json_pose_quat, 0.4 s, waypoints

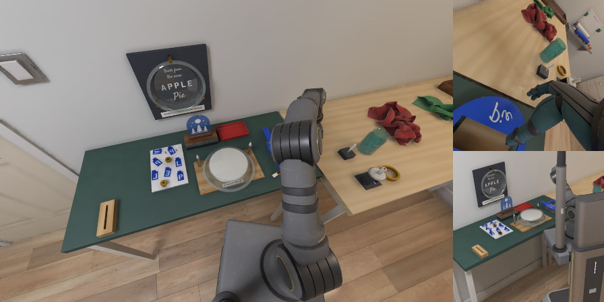R 547 -105 899, -1 27 -96, 7 -96 -27, 78, tips 12 -6 104, 20 84 105, 6 85 105. Base. Camera 13 169 1460, 59 8 -80, 13 -99 0
{"arm": {"position": [0.547, -0.105, 0.899], "rotation": [0.134, -0.990, -0.033, 0.002], "gripper": 0.078, "thumb": [0.012, -0.006, 0.104], "index": [0.020, 0.084, 0.105], "middle": [0.006, 0.085, 0.105]}, "base": [0.000, 0.000, 0.000]}

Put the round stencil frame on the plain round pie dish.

{"arm": {"position": [0.561, -0.089, 0.877], "rotation": [0.001, -0.987, -0.160, 0.001], "thumb": [0.013, -0.006, 0.104]}}
